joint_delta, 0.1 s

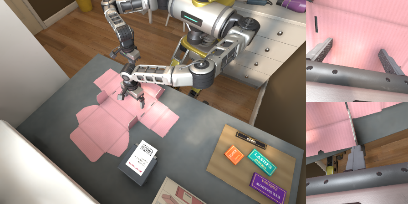R joints 80 47 -79 118 -93 97 -113, 372 -161 832, -2 0 -100, 6 -100 0, 0. L joints 91 4 -104 70 -88 76 -111, 502 -18 776, 8 1 -100, 6 -100 0, 109. Torso joints 290. Base. Camera 695 361 1459, -32 -38 -87, -70 71 -5

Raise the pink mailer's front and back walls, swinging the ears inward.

R515464505408520519452501 L487488488483495500492501 T499 B500500500
